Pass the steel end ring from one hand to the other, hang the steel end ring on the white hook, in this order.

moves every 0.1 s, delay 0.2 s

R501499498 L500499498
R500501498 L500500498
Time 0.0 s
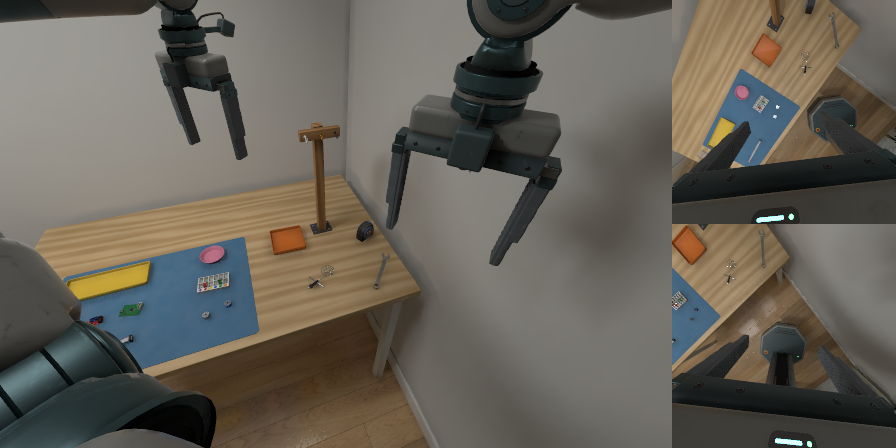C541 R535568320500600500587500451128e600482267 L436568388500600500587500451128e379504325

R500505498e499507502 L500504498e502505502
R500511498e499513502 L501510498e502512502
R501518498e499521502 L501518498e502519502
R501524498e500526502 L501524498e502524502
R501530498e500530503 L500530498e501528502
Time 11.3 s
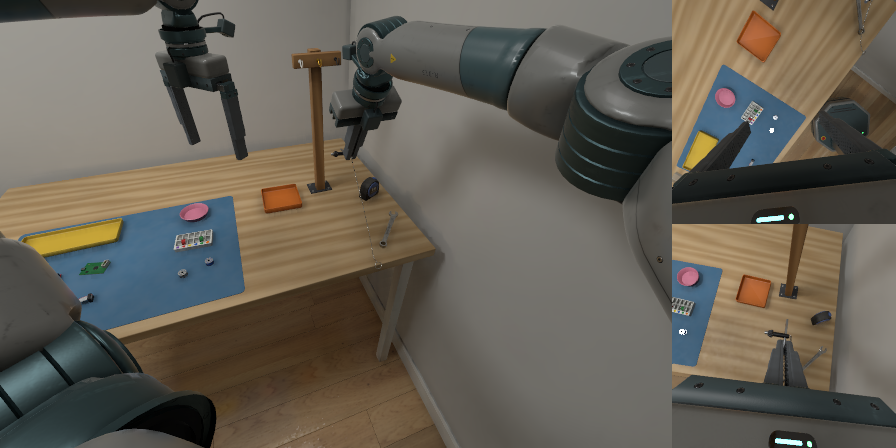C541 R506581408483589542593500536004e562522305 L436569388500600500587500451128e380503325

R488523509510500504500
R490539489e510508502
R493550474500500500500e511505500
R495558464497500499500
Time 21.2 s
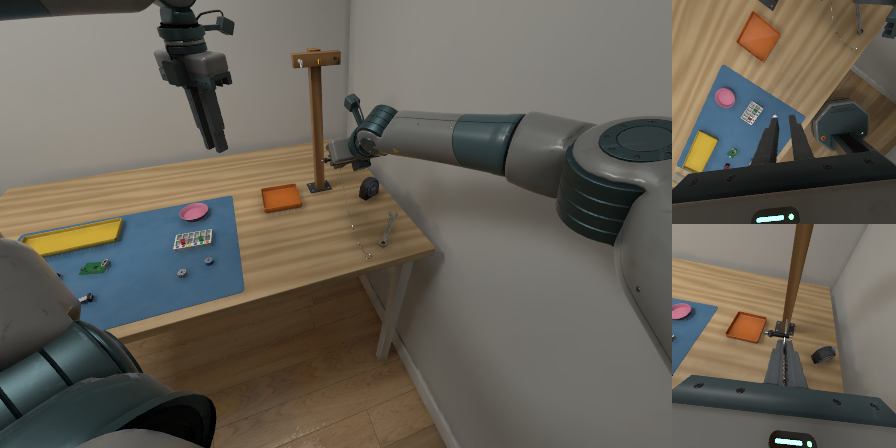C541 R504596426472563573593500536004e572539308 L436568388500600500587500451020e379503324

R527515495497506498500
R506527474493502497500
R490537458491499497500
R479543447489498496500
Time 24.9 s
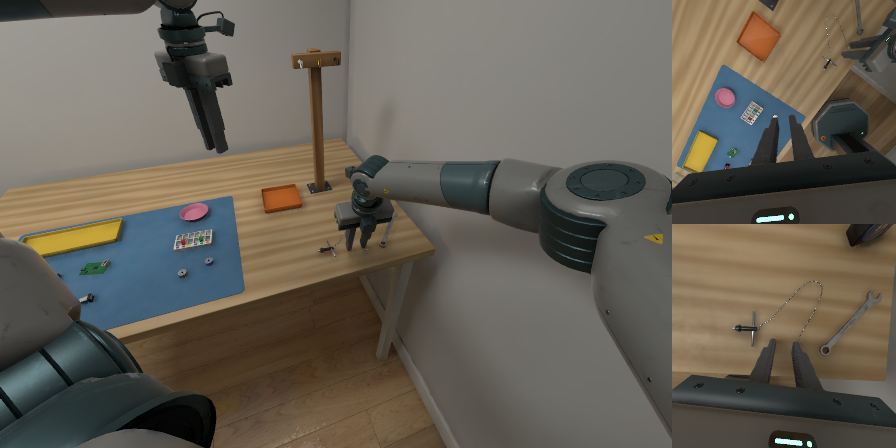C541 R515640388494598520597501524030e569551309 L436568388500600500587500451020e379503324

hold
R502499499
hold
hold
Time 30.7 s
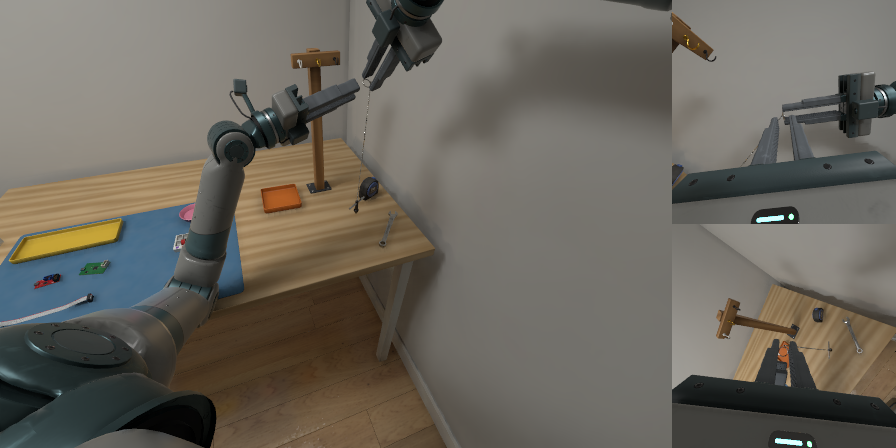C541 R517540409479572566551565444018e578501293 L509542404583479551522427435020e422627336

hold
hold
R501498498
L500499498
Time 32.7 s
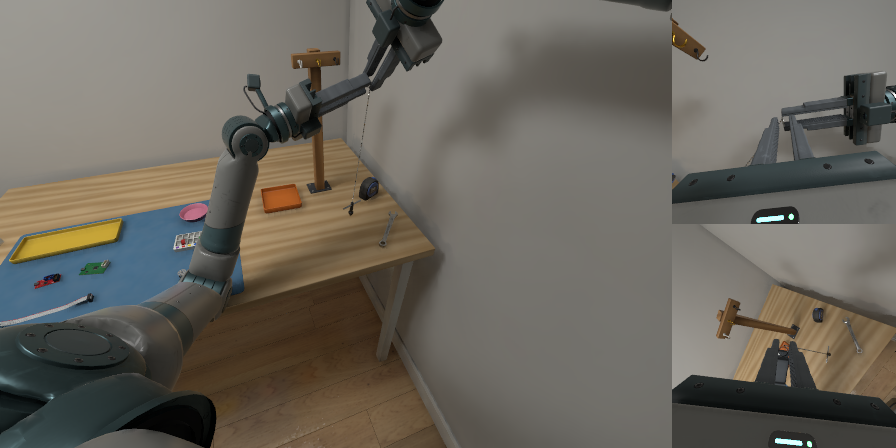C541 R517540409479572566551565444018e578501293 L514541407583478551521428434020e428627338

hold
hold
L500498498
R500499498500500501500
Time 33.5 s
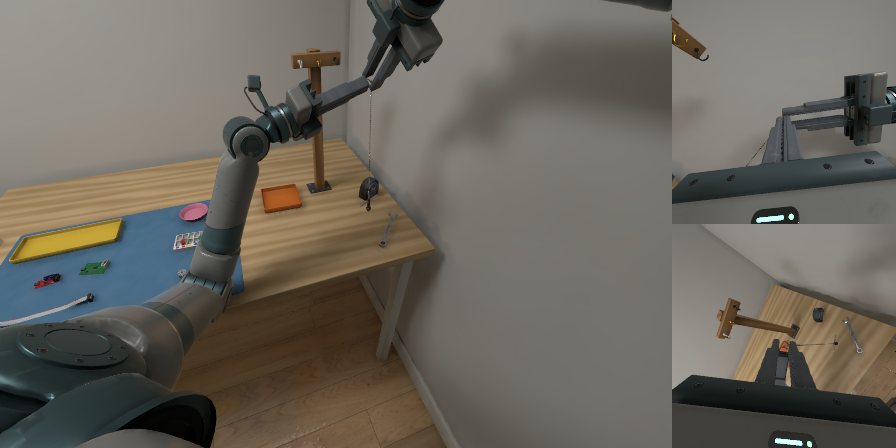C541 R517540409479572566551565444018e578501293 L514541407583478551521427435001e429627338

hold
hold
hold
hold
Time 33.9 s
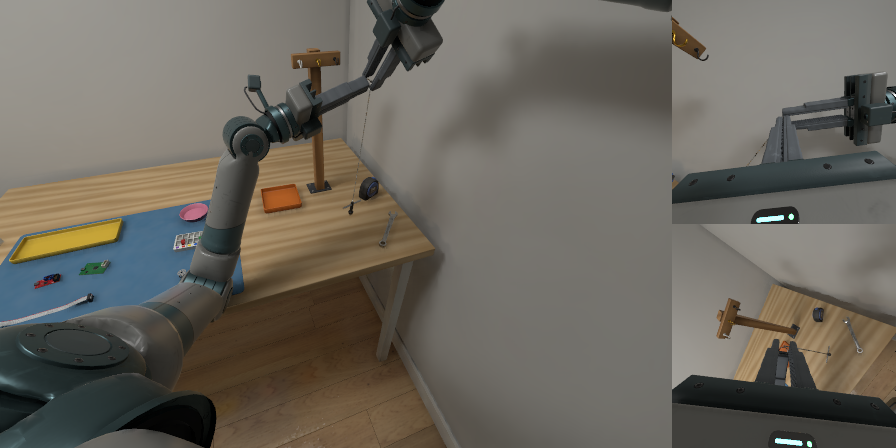C541 R517540409479572565551565444018e578501293 L514541407583478551521427435001e428627338

hold
hold
hold
hold
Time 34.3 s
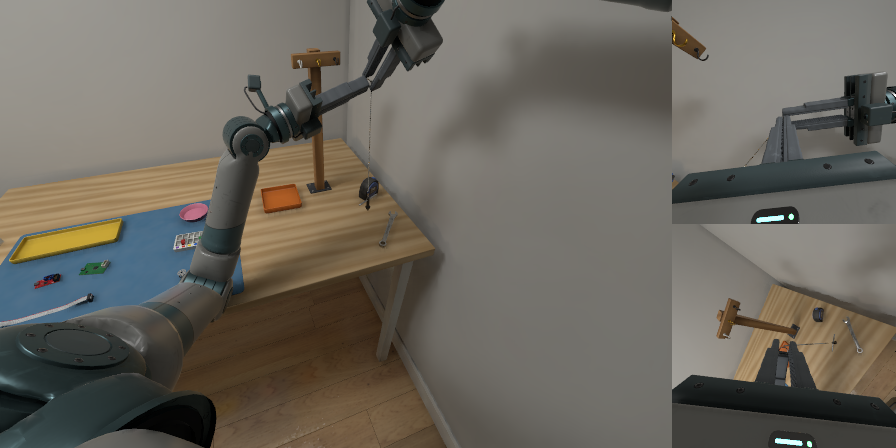C541 R517540409479572565551565444018e578501293 L514541407583478551521427435001e429627338

hold
hold
hold
hold
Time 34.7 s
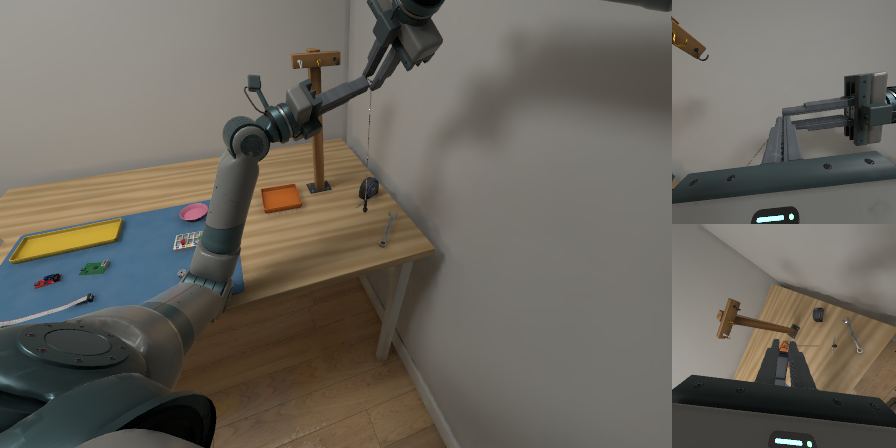C541 R517540409479572565551565444018e578501293 L514541407583478551521427435001e429627338

hold
hold
hold
hold
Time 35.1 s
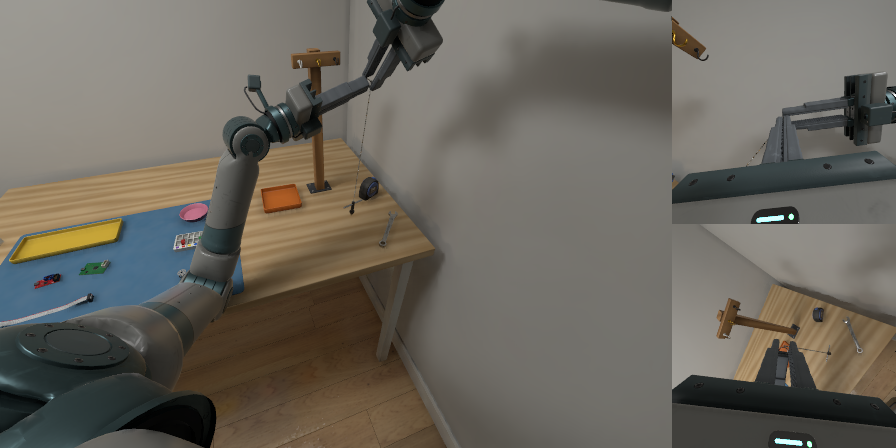C541 R517540409479572565551565444018e578501293 L514541407583478551521427435001e429627338

hold
hold
hold
hold
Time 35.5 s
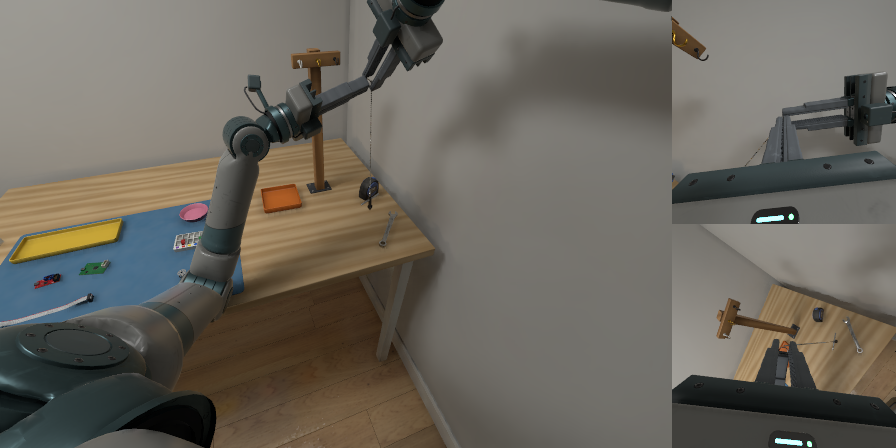C541 R517540409479572565551565444018e578501293 L514541407583478551521427435001e429627338

hold
hold
hold
hold
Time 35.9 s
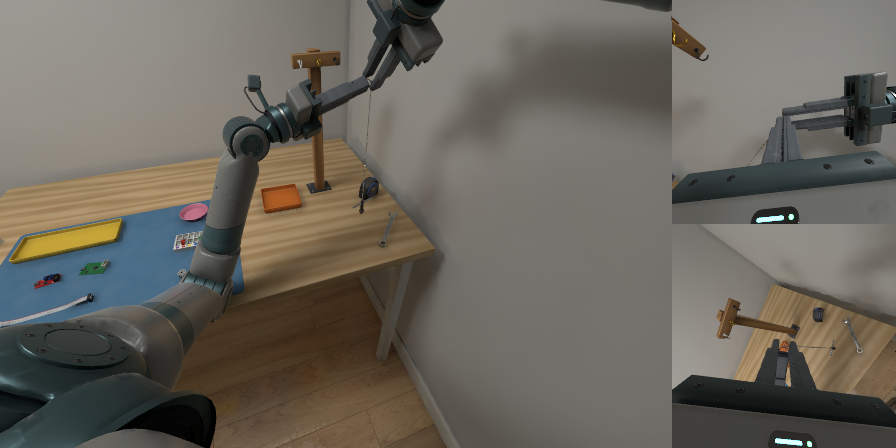C541 R517540409479572565551565444018e578501293 L514541407583478551521427435001e429627338

hold
hold
hold
hold
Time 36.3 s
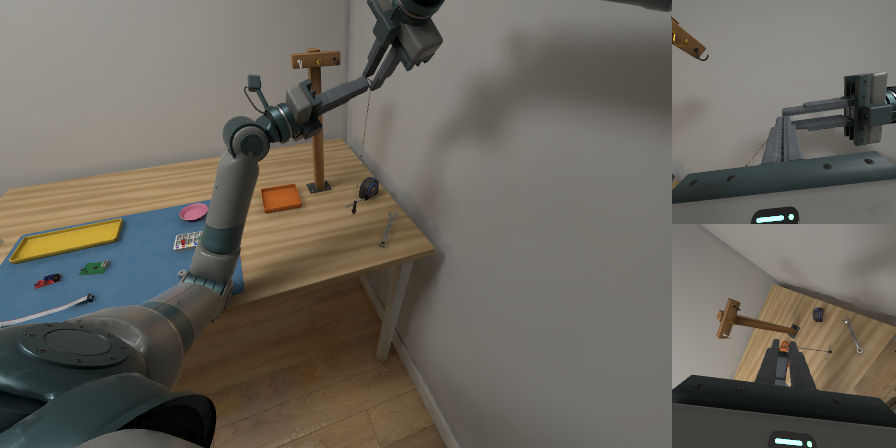C541 R517540409479572565551565444018e578501293 L514541407583478551521427435001e429627338

hold
hold
hold
hold
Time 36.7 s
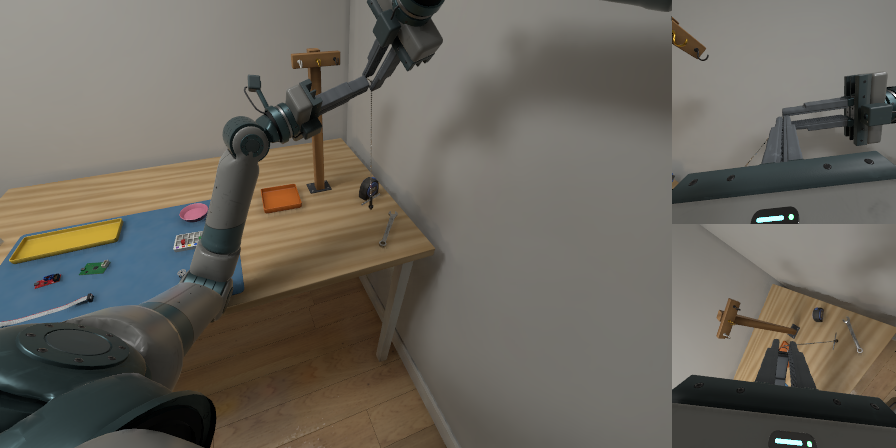C541 R517540409479572565551565444018e578501293 L514541407583478551521427435001e429627338

hold
hold
hold
hold
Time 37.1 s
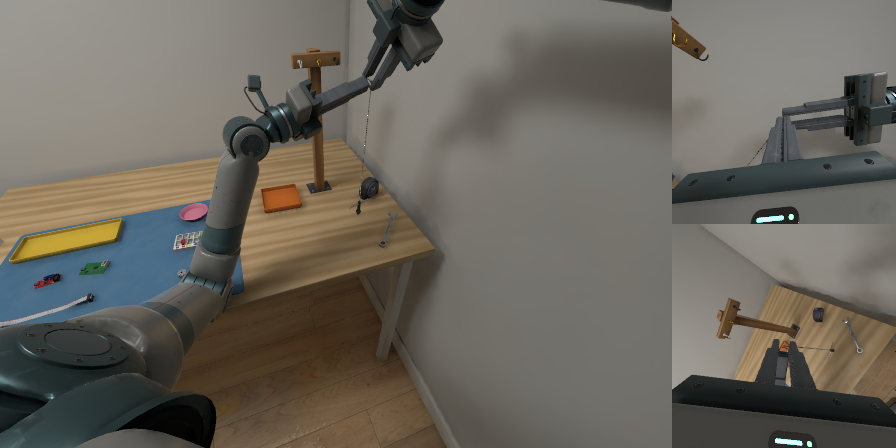C541 R517540409479572565551565444018e578501293 L514541407583478551521427435001e429627338

hold
hold
hold
hold
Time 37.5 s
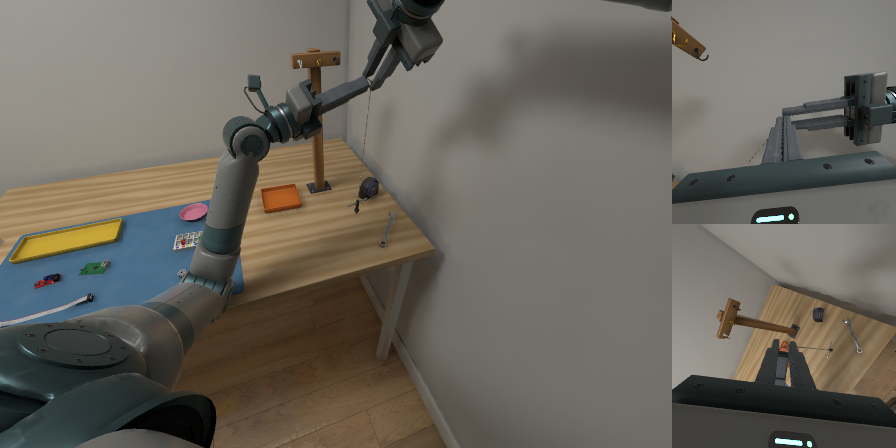C541 R517540409479572565551565444018e578501293 L514541407583478551521427435001e429627338

hold
hold
hold
hold
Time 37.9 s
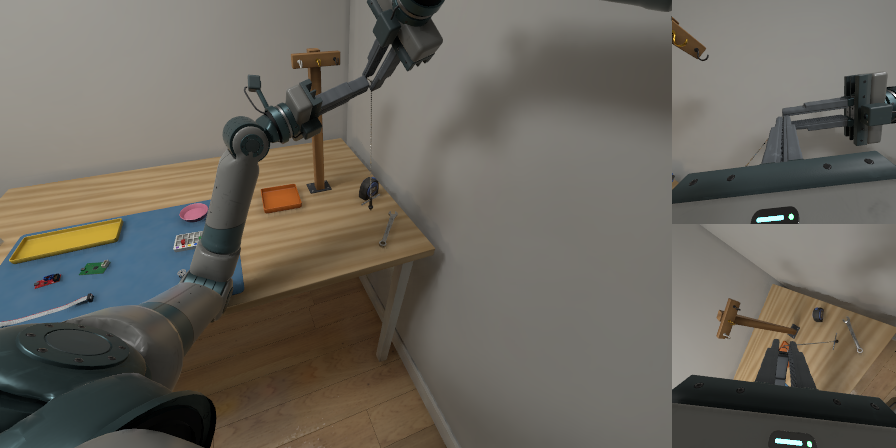C541 R517540409479572565551565444018e578501293 L514541407583478551521427435001e429627338

hold
hold
R500499498500500500518
hold
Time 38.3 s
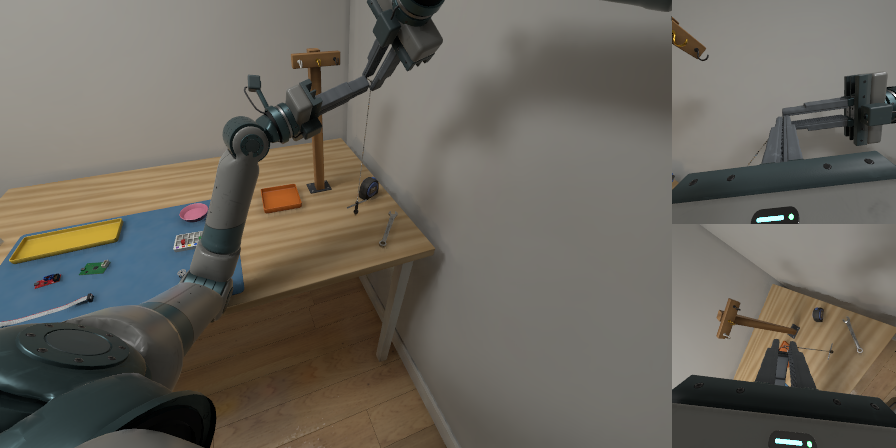C541 R517540409479572565551566444018e578501293 L514541407583478551521427435001e429627338

hold
hold
R501498498500500500540
R501497496500500500540
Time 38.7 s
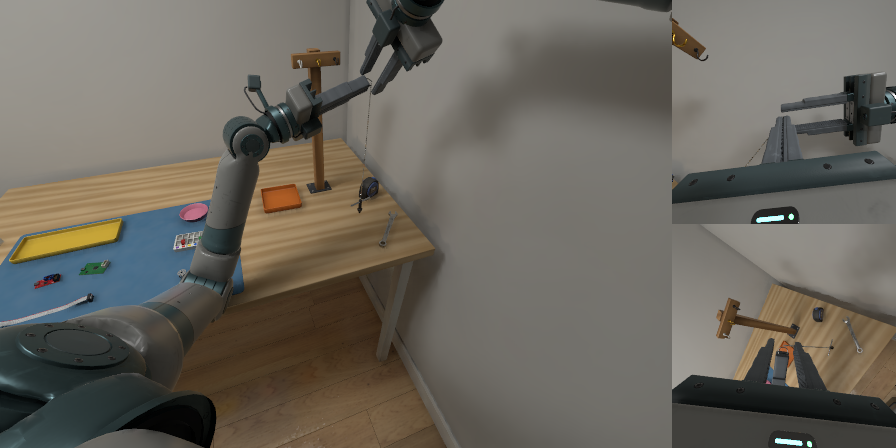C541 R517540409479573565551565444036e578501293 L514540407583478551521427435001e429627338

R502494494500500500535
R504487488
R506480482
R508472474
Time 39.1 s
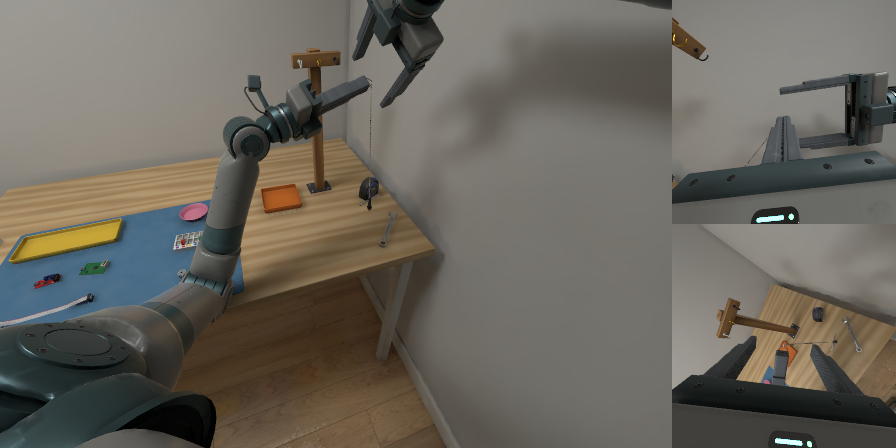C541 R518539408479573565551565444100e579500292 L514541407583478551521427435001e429627338

R510466468
R511465467
R510468470
R507475477
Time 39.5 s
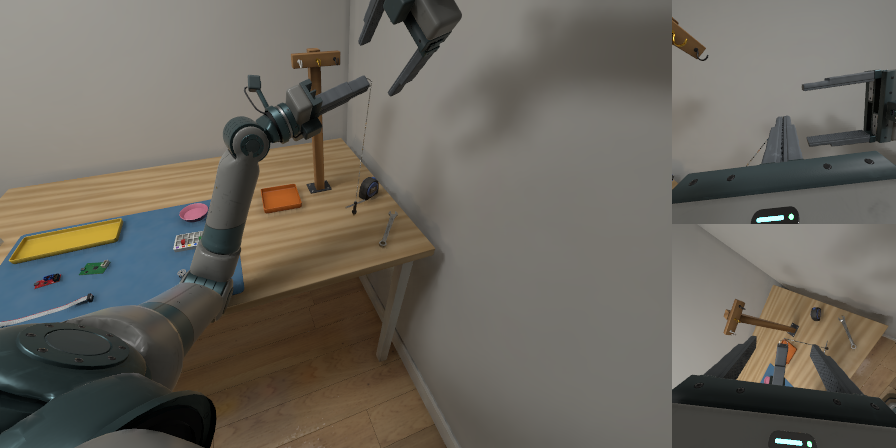C541 R520530400479572566551566444100e583495288 L514541407583478551521427435001e429627338

R505483483
R503490490
hold
hold
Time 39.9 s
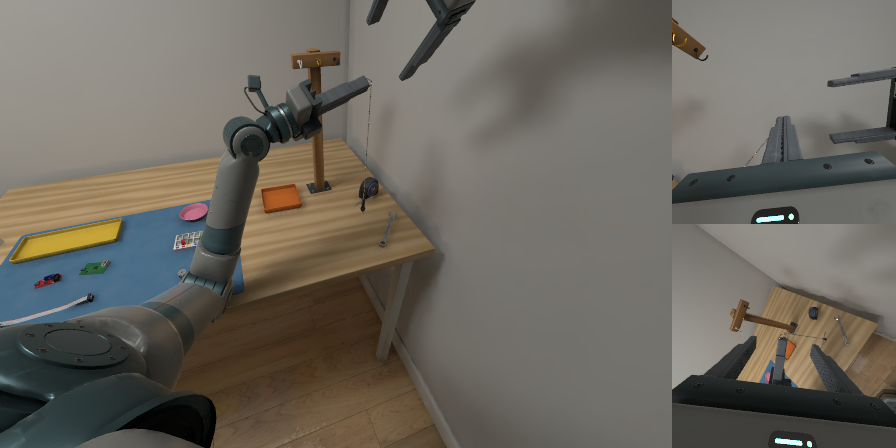C541 R522522393479573565551565444100e587489282 L514541407583478551521427435001e429627338

hold
hold
hold
hold
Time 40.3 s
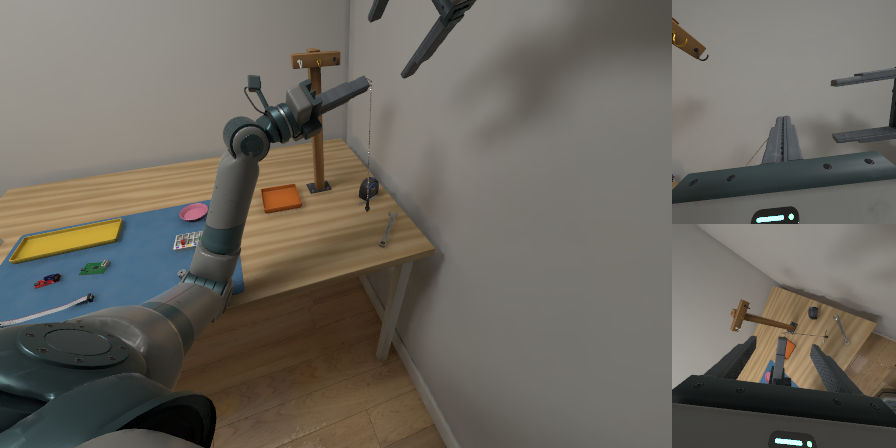C541 R522522393479573565551565444100e587489282 L514541407583478551521427435001e429627338

hold
hold
hold
hold
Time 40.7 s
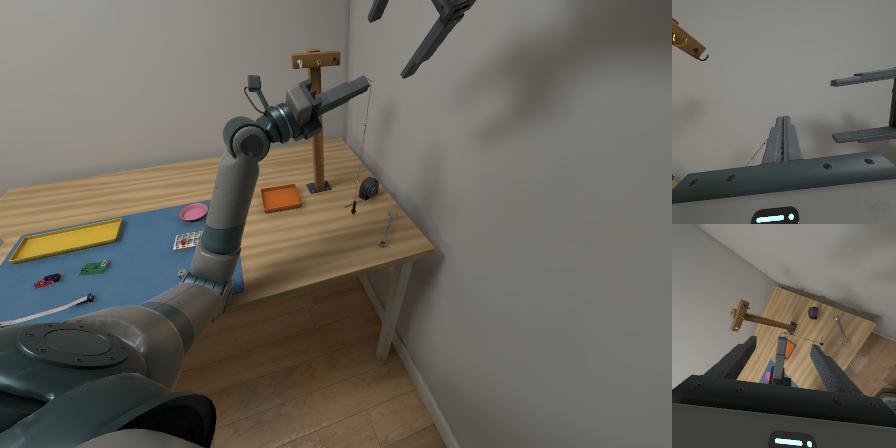C541 R522522393479573565551565444100e587489282 L514541407583478551521427435001e429627338

hold
hold
hold
hold
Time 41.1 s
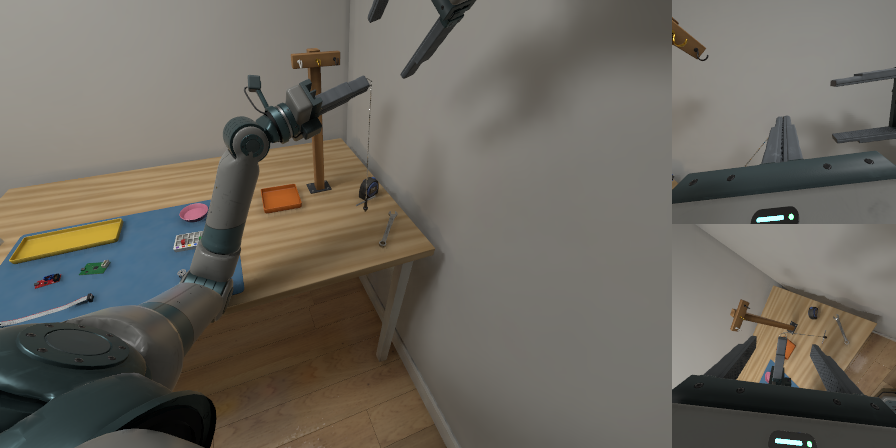C541 R522522393479573565551565444100e587489282 L514541407583478551521427435001e429627338

hold
hold
hold
hold
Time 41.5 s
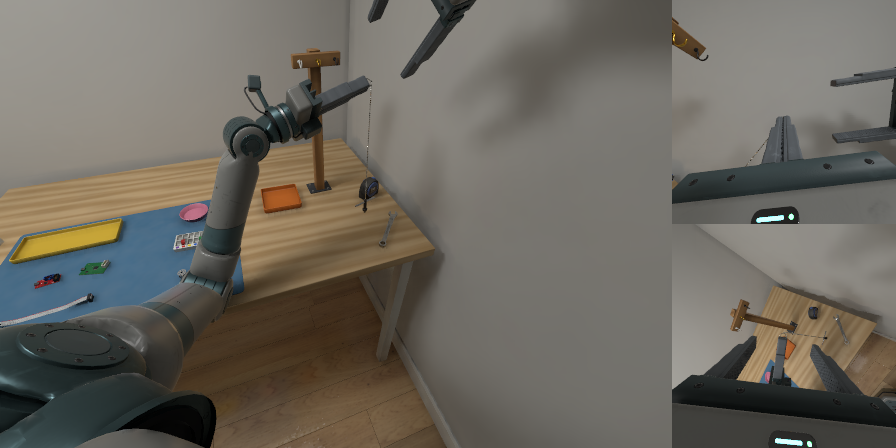C541 R522522393479573565551565444100e587489282 L514541407583478551521427435001e429627338

hold
hold
hold
hold
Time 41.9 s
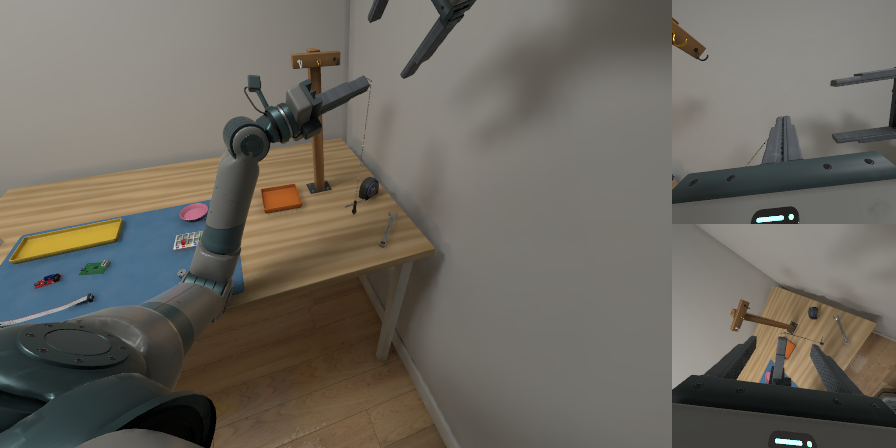C541 R522522393479573565551565444100e587489282 L514541407583478551521427435001e429627338

hold
hold
hold
hold
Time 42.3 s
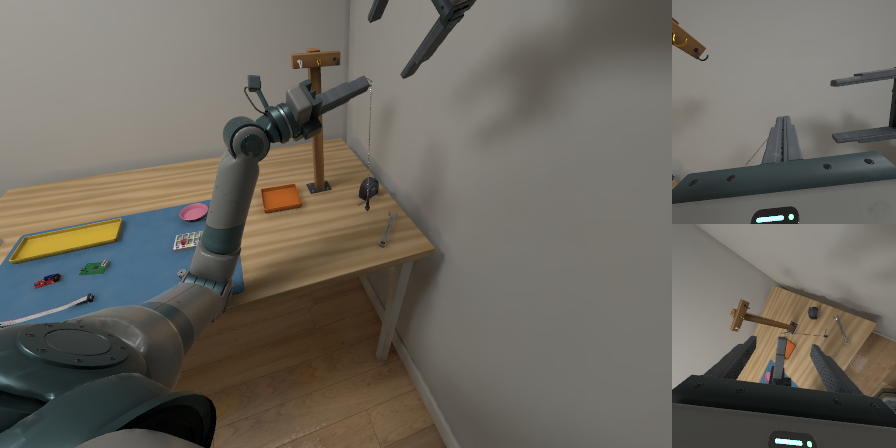C541 R522522393479573565551565444100e587489282 L514541407583478551521427435001e429627338

hold
hold
hold
hold
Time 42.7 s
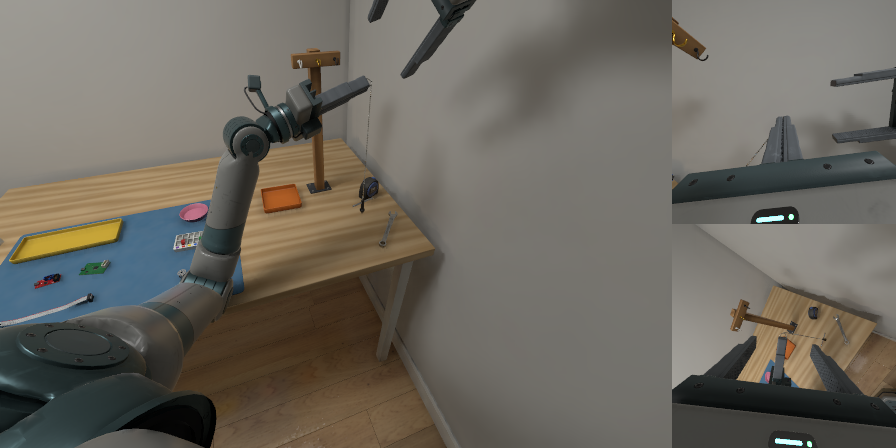C541 R522522393479573565551565444100e587489282 L514541407583478551521427435001e429627338

hold
hold
hold
hold
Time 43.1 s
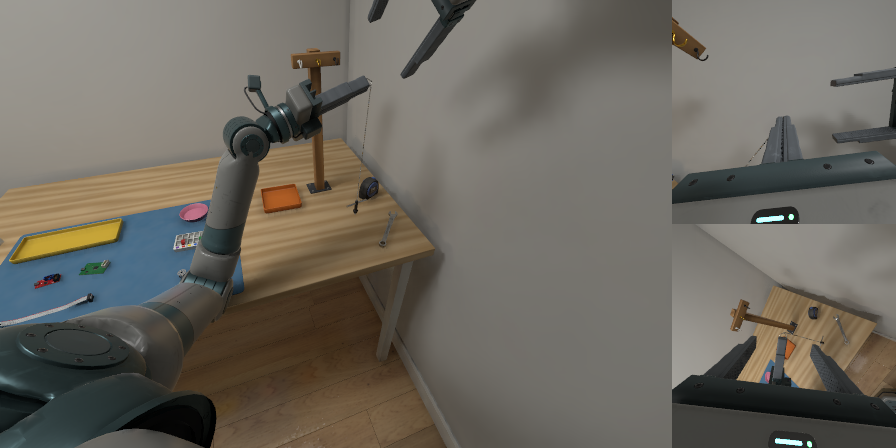C541 R522522393479573565551565444100e587489282 L514541407583478551521427435001e429627338

hold
hold
hold
hold
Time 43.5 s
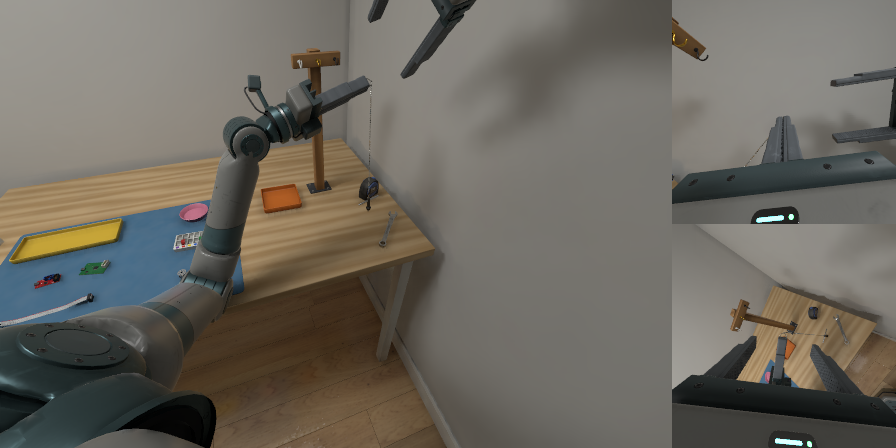C541 R522522393479573565551565444100e587489282 L514541407583478551521427435001e429627338

hold
hold
hold
hold
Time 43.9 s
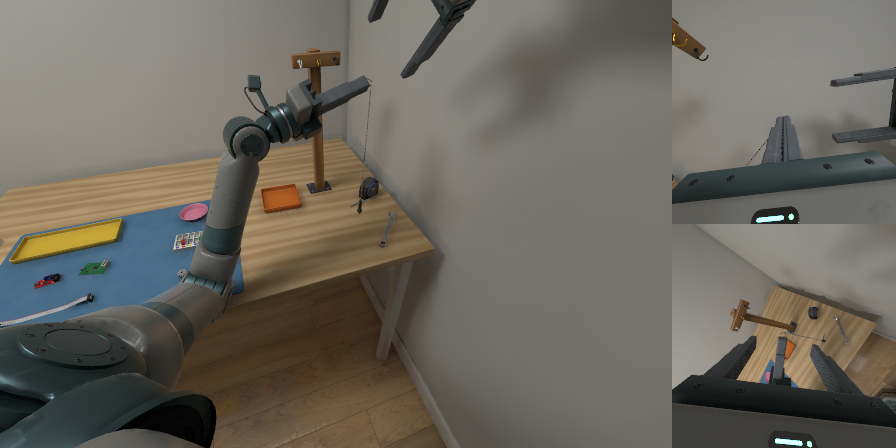C541 R522522393479573565551565444100e587489282 L514541407583478551521427435001e429627338

hold
hold
hold
hold
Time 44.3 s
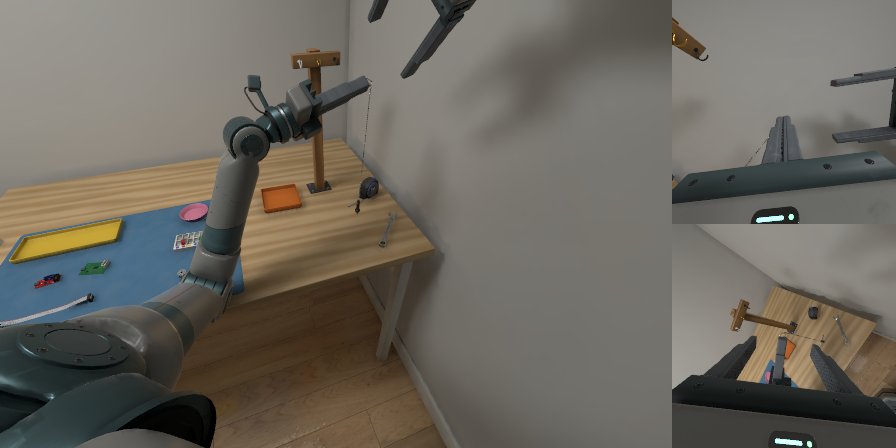C541 R522522393479573565551565444100e587489282 L514541407583478551521427435001e429627338

hold
hold
hold
L499498499499500500500
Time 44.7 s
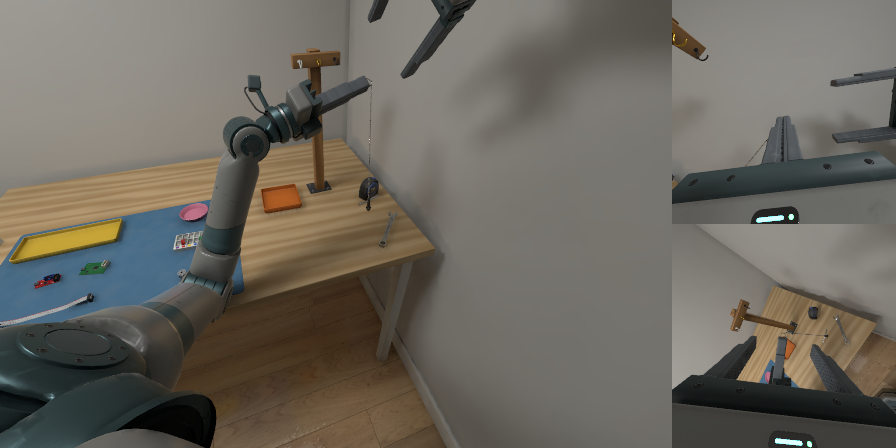C541 R522522393479573565551565444100e587489282 L514541407583478551521427435001e429627338

L496498500498500499500
L492497503496499498500
L488497505493498497500
L485497507492497496500
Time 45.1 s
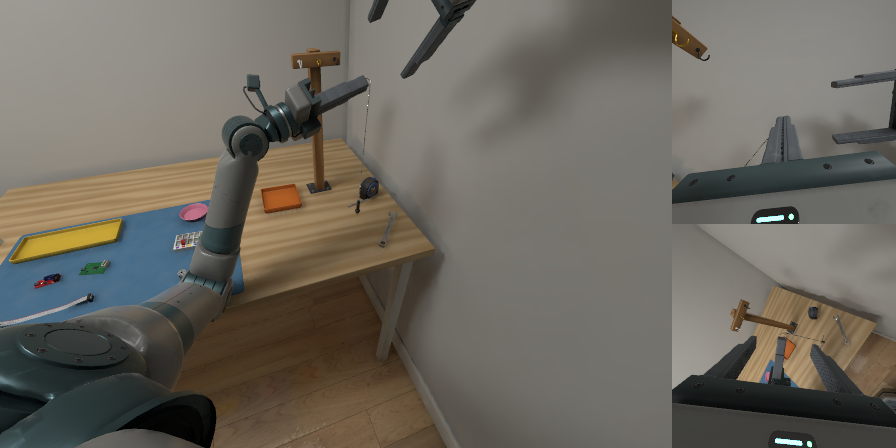C541 R522522393479573565551565444100e587489282 L513540407583478551520426436001e428627338

L484497507490496495500
L482496509489496495500
L479496511487496494500
L474495514485495493500
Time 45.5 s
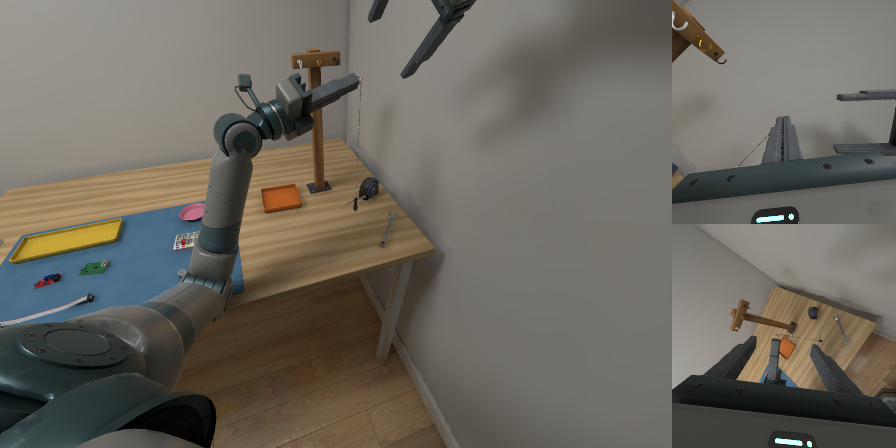C541 R522522393479573565551565444100e587489282 L508540410580480557518418446001e429627338

L470495515483494492500
L468495516481493491500
L467495517480493491500
L467495517480493491500
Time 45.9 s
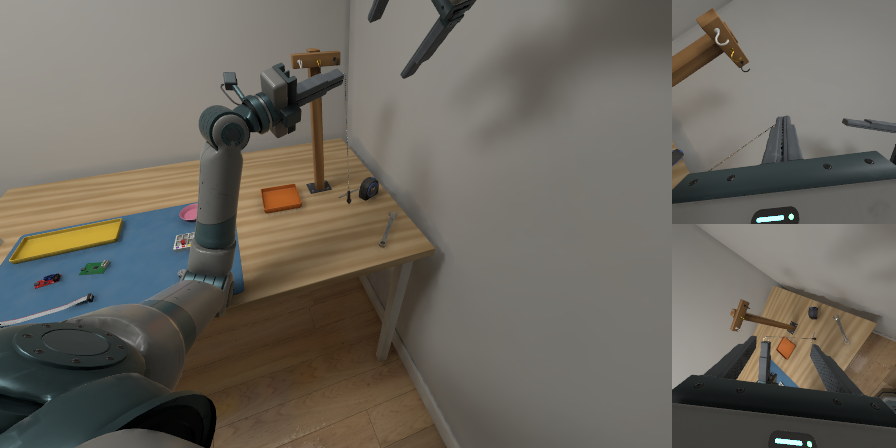C541 R522522393479573565551565444100e587489282 L498539416574485565513408463001e429625340

L466495517480493491500
L466495517480493491500
L466496516480493491500
L467496516481493491500
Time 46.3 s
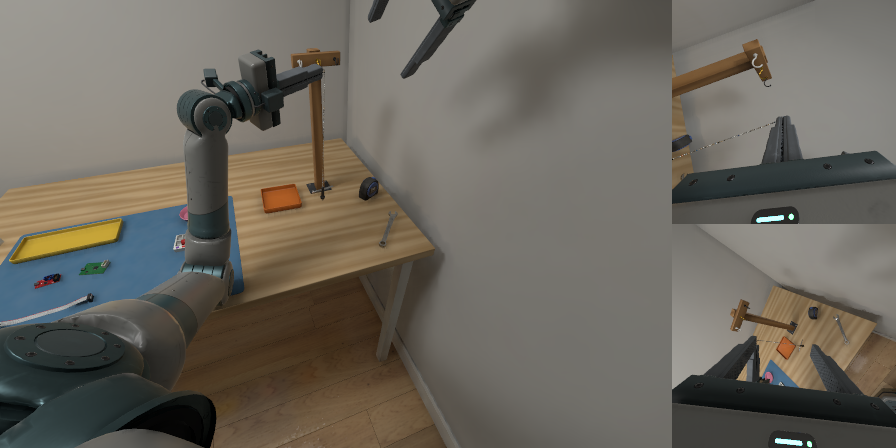C541 R522522393479573565551565444100e587489282 L487538422568493573505401486001e429621344

L468496515481493491500
L471496514483494492500
L474496512484495493500
L478497510487496494500
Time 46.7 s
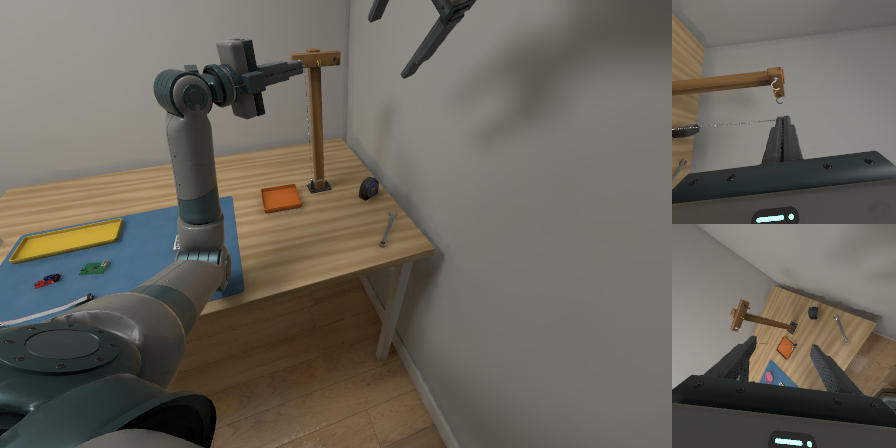C541 R523522393479573565551565444100e587489282 L476537428562503578495401509001e428614348

L480497508488496495500
L483497506490496496500
L485497506491496496500
L489498504493497497500
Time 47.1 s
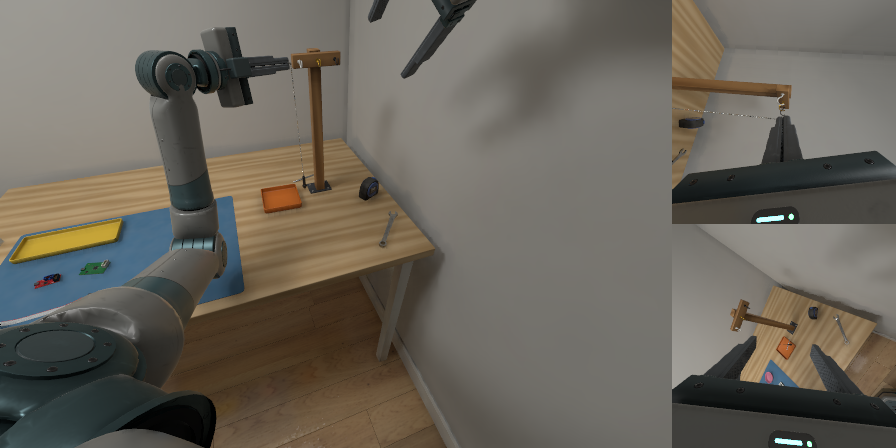C541 R523522393479573565551565444100e588489281 L469536431559511580488403523001e426609351

L492498503495498498500
L495498501497499499500
hold
hold
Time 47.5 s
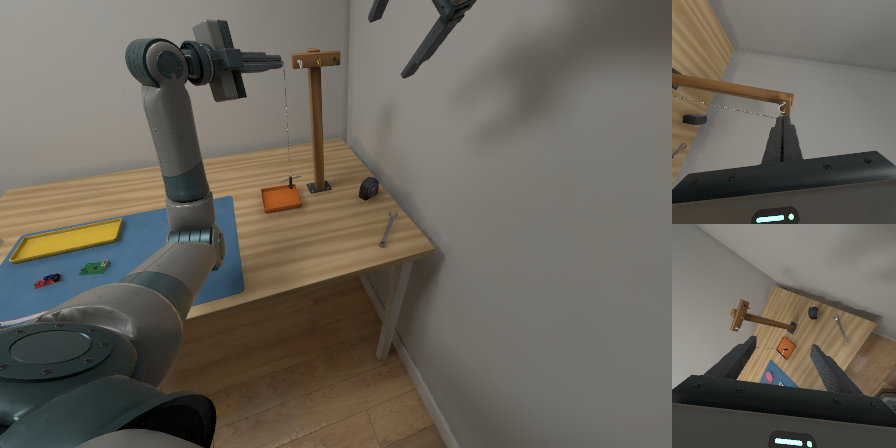C541 R523522393479573565551565444100e588489281 L466536433557515581484406529001e426606352

hold
hold
hold
hold
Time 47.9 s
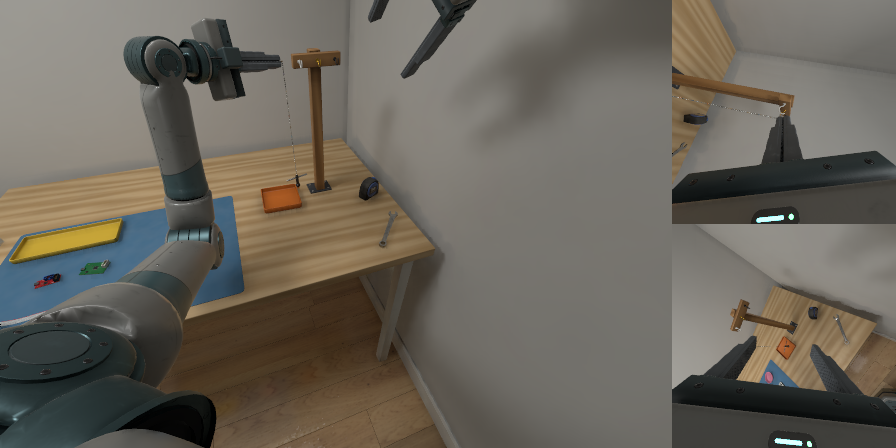C541 R523522393479573565551565444100e588489281 L465536433557516581484406530001e425606353

hold
hold
hold
hold
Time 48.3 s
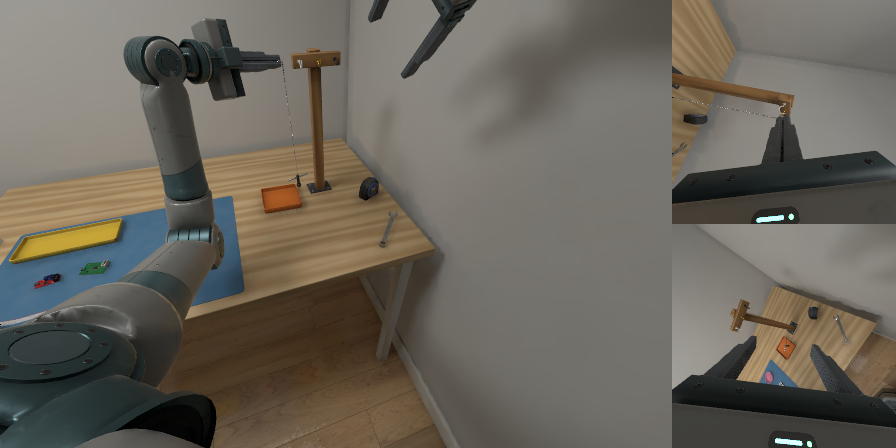C541 R523522393479573565551565444100e588489281 L465536433557516581484406530001e425606353

hold
hold
hold
hold
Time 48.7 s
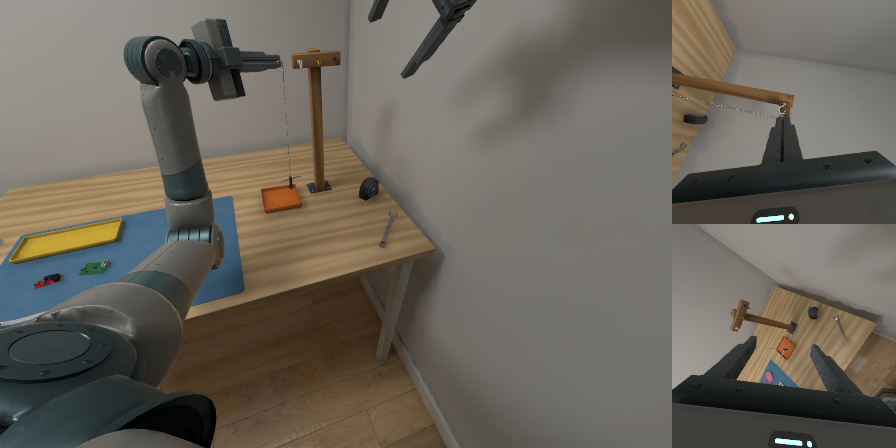C541 R523522393479573565551565444100e588489281 L465536433557516581484406530001e425606353

hold
hold
hold
hold
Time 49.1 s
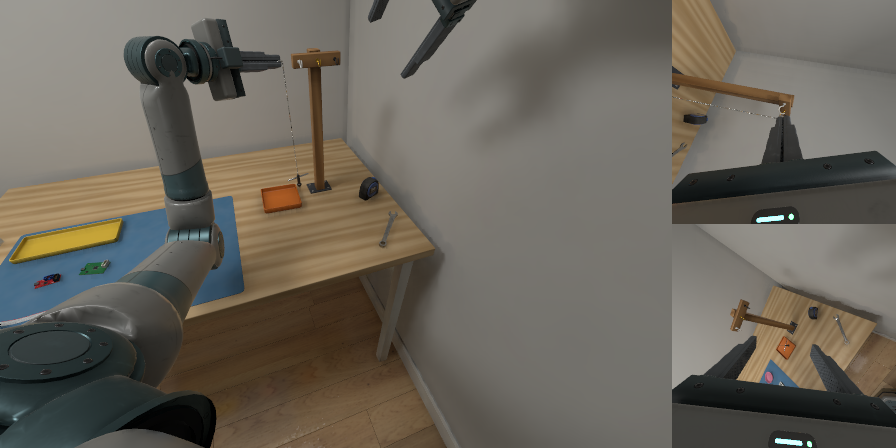C541 R523522393479573565551565444100e588489281 L465536433557516581484406530001e425606353

hold
hold
hold
hold
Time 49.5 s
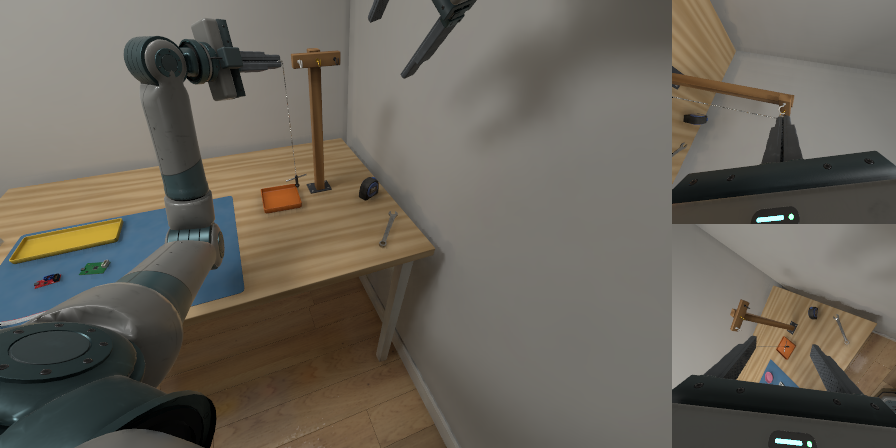C541 R523522393479573565551565444100e588489281 L465536433557516581484406530001e425606353

hold
hold
hold
hold
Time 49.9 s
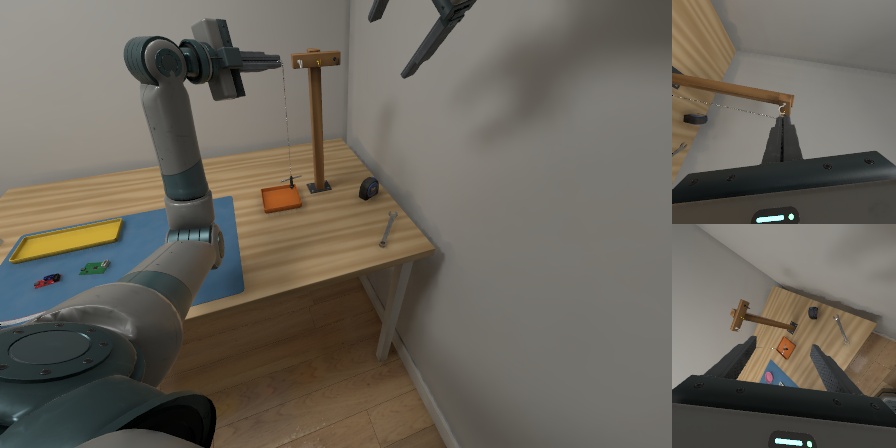C541 R523522393479573565551565444100e588489281 L465536433557516581484406530001e425606353

hold
hold
hold
hold
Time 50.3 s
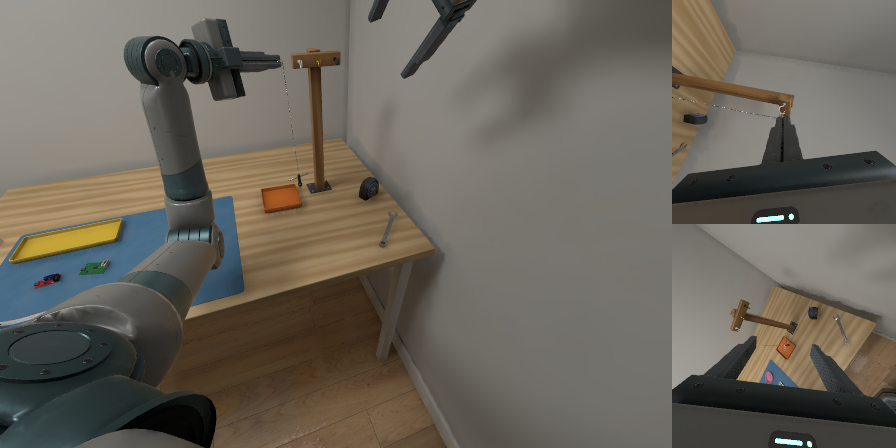C541 R523522393479573565551565444100e588489281 L465536433557516581484406530001e425606353

hold
hold
hold
hold
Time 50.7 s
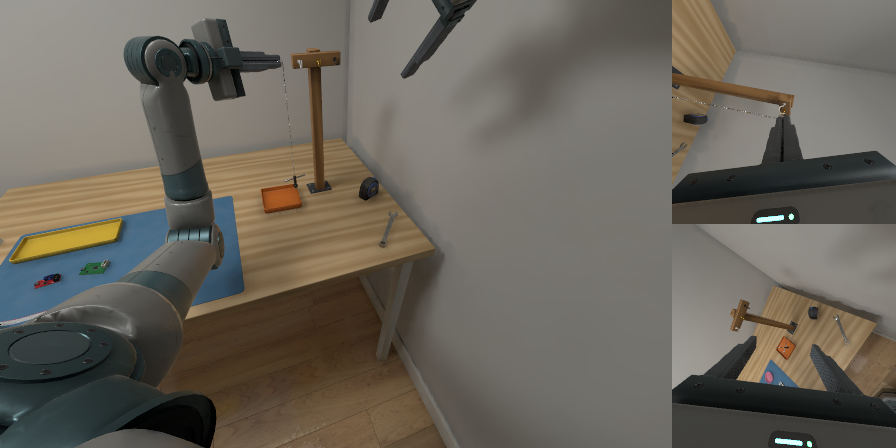C541 R523522393479573565551565444100e588489281 L465536433557516581484406530001e425606353

hold
hold
hold
hold
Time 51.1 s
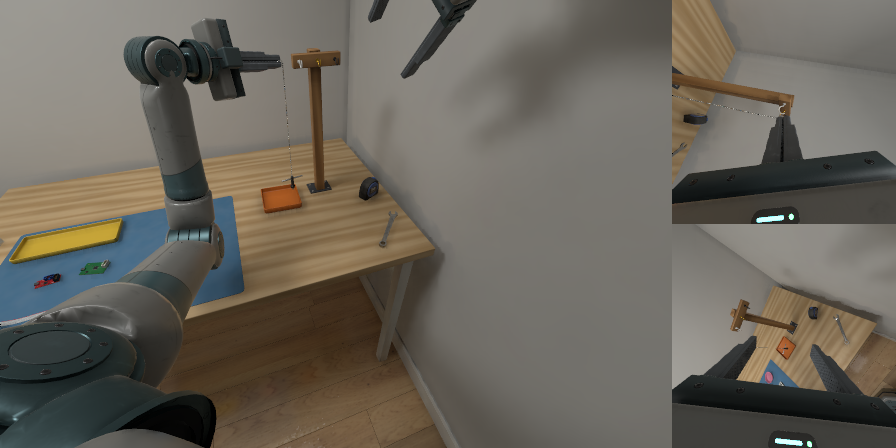C541 R523522393479573565551565444100e588489281 L465536433557516581484406530001e425606353

hold
hold
hold
hold
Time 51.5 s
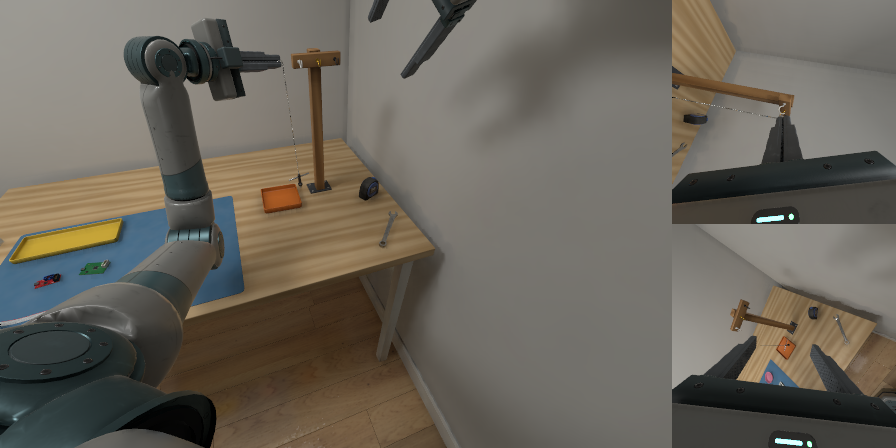C541 R523522393479573565551565444100e588489281 L465536433557516581484406530001e425606353

hold
hold
hold
hold
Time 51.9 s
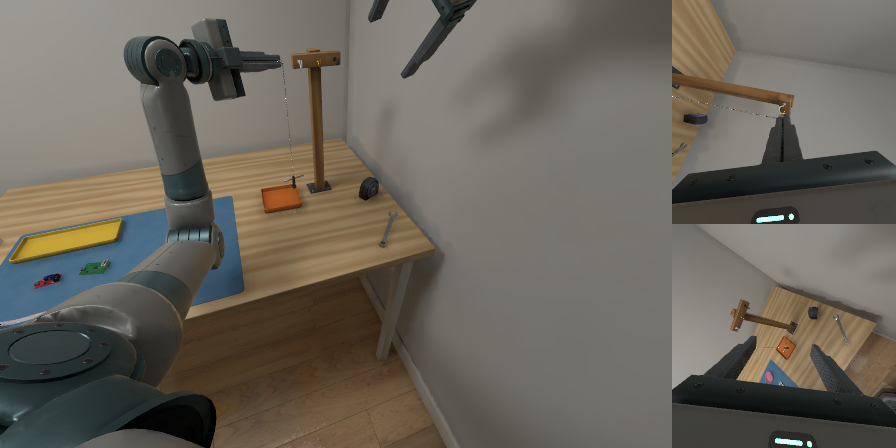C541 R523522393479573565551565444100e588489281 L465536433557516581484406530001e425606353

hold
hold
hold
L501498499500499500500
